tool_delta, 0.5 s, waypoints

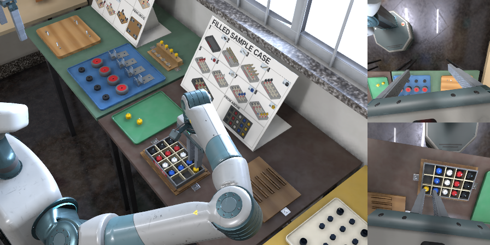R 29 1037 784, 0 100 1, -59 -1 81, 24. L -605 816 1198, 0 100 0, -70 0 71, 128. Base. Camera 1093, 0 74 68, 100 1 0

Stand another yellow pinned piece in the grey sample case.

R521694488500500500500 L500501501 B500500500
